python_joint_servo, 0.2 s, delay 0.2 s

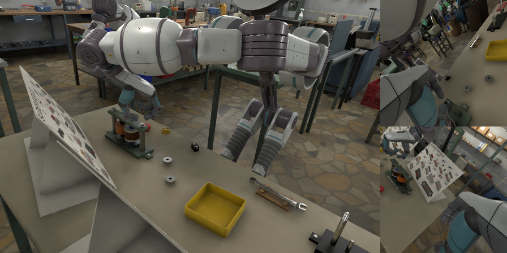R joints 17 78 41 115 90 -81 -1, 574 -531 204, 0 0 -100, 94 35 0, 51, tips 21 22 153, 30 93 155, 6 94 154. L joints 136 7 -103 74 128 -112 -142, 688 -73 131, 0 0 -100, 87 -49 1, 5, tips 24 -40 133, 26 -77 135, 8 -54 93. Torso joints 349. Base. Camera 1152 532 514, -67 -57 -47, -67 74 7
right.servo_j([0.304, 1.354, 0.722, 2.011, 1.575, -1.411, -0.022])
right.gripper.move(0.051)
right.move_thumb(0.021, 0.022, 0.153)
right.move_index(0.030, 0.093, 0.155)
right.move_middle(0.006, 0.094, 0.154)
left.servo_j([2.369, 0.119, -1.805, 1.287, 2.226, -1.960, -2.477])
left.gripper.move(0.005)
left.move_thumb(0.024, -0.040, 0.133)
left.move_index(0.026, -0.077, 0.135)
left.move_middle(0.008, -0.054, 0.093)
torso.move(0.349)
base.move(0.000, 0.000, 0.000)

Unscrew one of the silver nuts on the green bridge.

right.servo_j([0.303, 1.351, 0.723, 2.012, 1.574, -1.412, -0.023])
left.servo_j([2.347, 0.112, -1.810, 1.295, 2.187, -1.964, -2.515])
left.move_index(0.027, -0.077, 0.135)
